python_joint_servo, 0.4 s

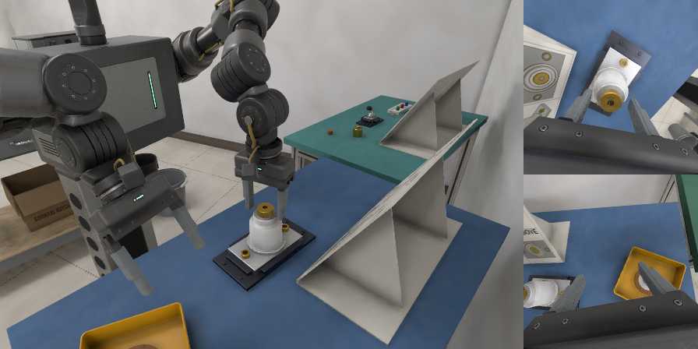R joints 121 40 -115 131 -71 -23 -1, 542 -265 167, 60 -1 -80, -1 -100 0, 94. L joints 118 -10 -126 77 -55 35 -88, 552 -24 118, 0 0 -100, -100 -4 0, 65. Torso joints 691. Base. Camera 842 -474 510, -48 72 -50, 84 54 -3
right.servo_j([2.111, 0.698, -2.015, 2.288, -1.232, -0.396, -0.024])
right.gripper.move(0.094)
left.servo_j([2.051, -0.183, -2.193, 1.339, -0.961, 0.618, -1.531])
left.gripper.move(0.065)
torso.move(0.691)
base.move(0.000, 0.000, 0.000)

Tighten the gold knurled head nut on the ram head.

right.servo_j([2.112, 0.698, -2.015, 2.290, -1.233, -0.396, -0.021])
left.servo_j([2.095, -0.173, -2.179, 1.349, -0.975, 0.644, -1.537])
